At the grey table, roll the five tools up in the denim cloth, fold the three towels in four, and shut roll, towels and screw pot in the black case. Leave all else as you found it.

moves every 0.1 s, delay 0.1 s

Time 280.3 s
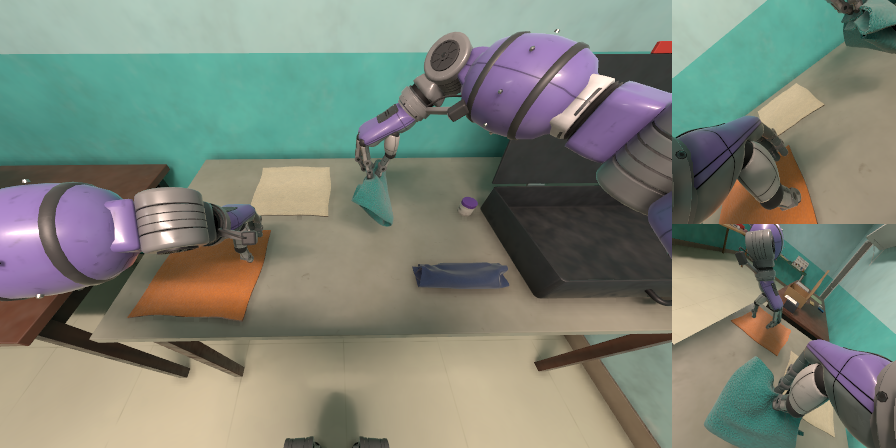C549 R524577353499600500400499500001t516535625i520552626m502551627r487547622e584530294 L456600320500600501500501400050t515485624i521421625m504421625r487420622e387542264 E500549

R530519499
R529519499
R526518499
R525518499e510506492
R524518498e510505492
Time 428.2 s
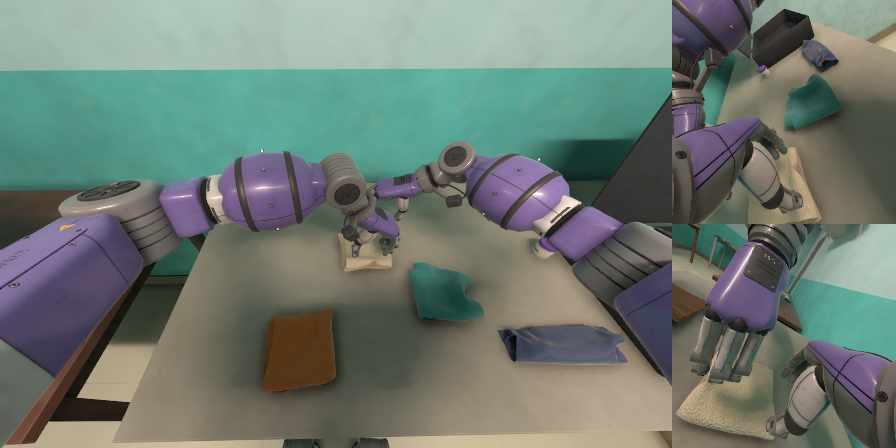C549 R530609351483599502404483523058t515510624i521583625m504583625r488583622e593560281 L520609322486599499404487476058t515490625i521417625m504417625r488416622e436554296 E500549

R496492508499515492500 L460493483502485491500
R495495507499515494500 L468496485501485493500
R496498506499516496500 L477499487500485496500
R497500505499517498500 L481501489500484498500e480502484
R497499505499517499500 L483501490500483499500
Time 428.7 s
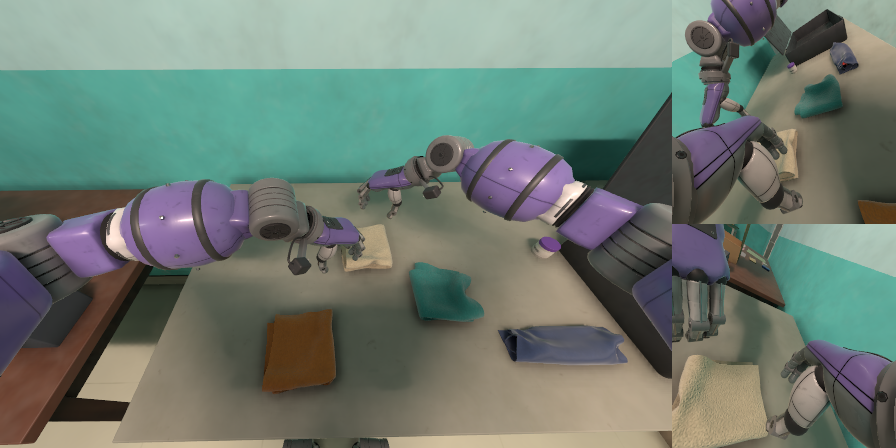C549 R528606355495600503414495550058t515510624i521583625m504583625r488583622e594554283 L503606313500600500414500449058t515490625i521417625m504417625r488416622e410558283 E500549

R497500505499517499500 L483501490500483500500
R496501505499517499500 L483500491500483501500
R496501505500518500500 L484500491500482500500
R495500505500517500500 L486500491500483500500
R495501504499517500500e496498504 L486501492500483500500
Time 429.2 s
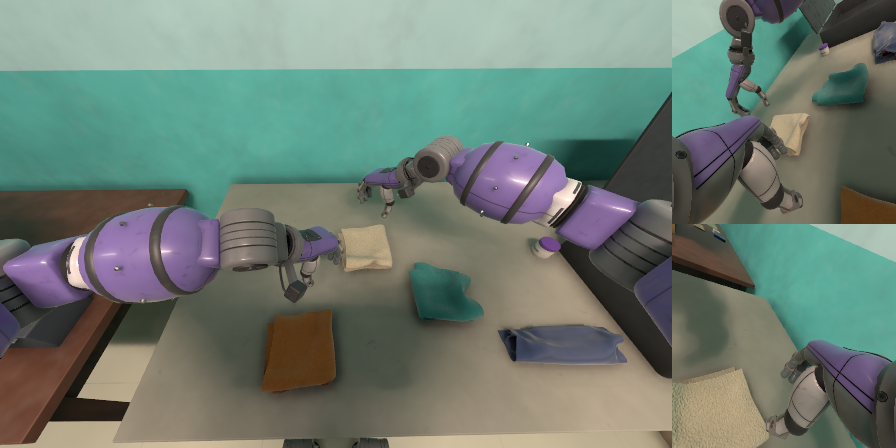C549 R526607357497600502434496575058t515510624i521583625m504583625r488583622e594553284 L493607308501600501435501424058t515490625i521417625m504417625r488416622e403560276 E500549

R495501504499517500500 L486501492500483500500
R495501505500518499500 L487502492500483500500
R495502504500517499500 L489502493500483501500
R495502505500518500500 L490502493500483501500e504506500
R495502505500518500500 L492502493500483500500
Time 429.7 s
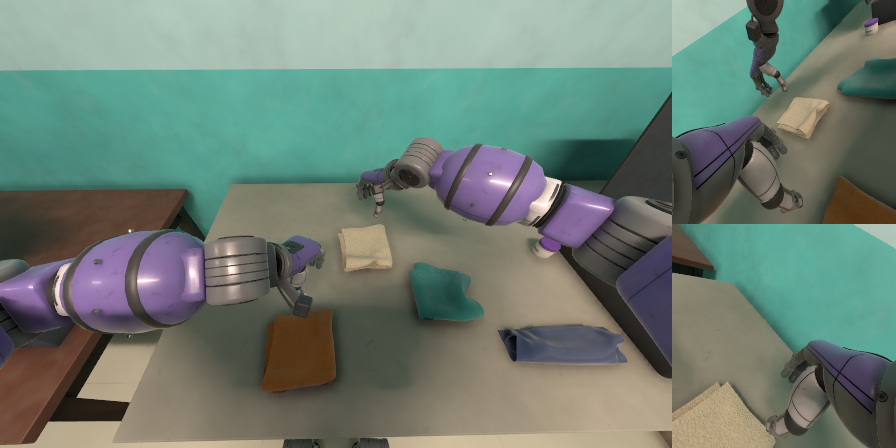C549 R524607360499600502462498592058t515510624i521583625m504583625r488583622e591553286 L486607304500600501463501407058t515490625i521417625m504417625r488416622e401564271 E500549

R494502504499517499500 L494502494500483500500
R494502504499517499500 L495503494500483500500
R494503504500518500500 L496503495500483501500
R494503504500516500500 L497503496500484501500
R496502502500510499500 L499502498500490500500
